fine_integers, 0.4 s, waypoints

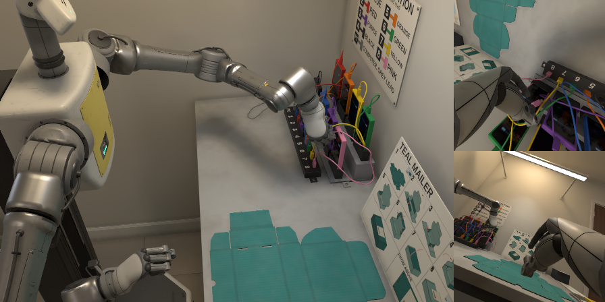R 275 -238 99, 84 31 -44, 47 -2 88, 9, tips 17 33 122, 18 68 124, 7 47 81, -11 44 71. L 765 144 165, 63 47 -62, 6 77 63, 10, tips 17 -33 122, 18 -70 124, 7 -47 80, -11 -43 71. Base. Camera 398 -912 1025, 3 76 -65, 100 -8 -4
27499,-23803,9935,14776,17555,12462,893,1674,3259,12199,1803,6840,12378,716,4705,8060,-1067,4382,7149,76457,14426,16458,3654,23536,8182,990,1677,-3272,12187,1808,-7038,12360,690,-4727,7984,-1067,-4315,7107,0,0,0

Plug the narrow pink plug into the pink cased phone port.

27537,-23819,9917,14784,17513,12534,934,1691,3265,12201,1793,6827,12377,709,4708,8071,-1082,4398,7121,77892,15331,15121,3554,23199,8338,1111,1664,-3294,12186,1802,-7022,12352,687,-4764,7985,-1069,-4314,7116,41,15,-9
